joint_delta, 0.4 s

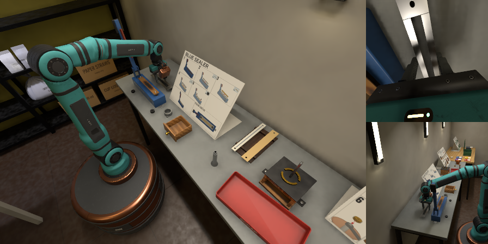R joints 0 -2 114 0 68 108, 609 -4 29, -1 0 -100, 95 -31 -1, 47. Base. Camera -87 -796 710, 50 46 -74, 60 -80 -9

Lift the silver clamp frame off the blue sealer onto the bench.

R500504515500480501490 B500500500
